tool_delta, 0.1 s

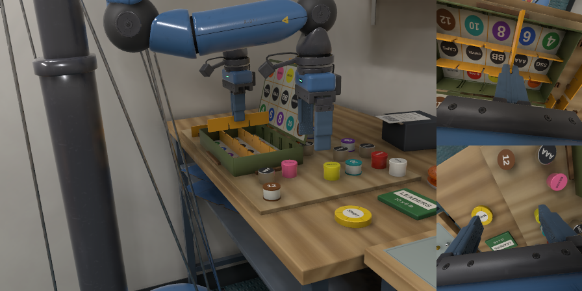R 169 239 767, 0 100 0, -9 0 100, 94. L 37 268 1071, -1 100 1, -32 -1 95, 2. Base. Camera 376, -2 31 95, 100 6 0

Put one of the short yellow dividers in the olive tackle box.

R500500500 L497448498501500500498 B500500500
